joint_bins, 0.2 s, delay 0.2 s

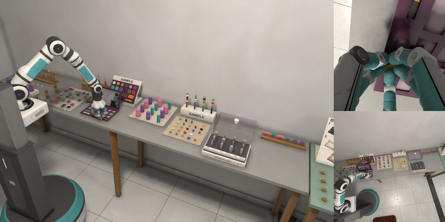R joints 32 43 109 0 28 7, 478 -260 28, 0 0 -100, 78 -62 0, 13, tips 0 -14 145, 12 -6 145, 8 12 145, -8 12 145, -13 -6 145. Torso joints 722. Base. Camera -910 -1374 1219, 78 32 -55, 40 -92 4

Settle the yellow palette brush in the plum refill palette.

128 125 128 128 130 108 0 128 128 128 128 128 128 128 128 128 128 128 128 128 128 128 128 128 128 128
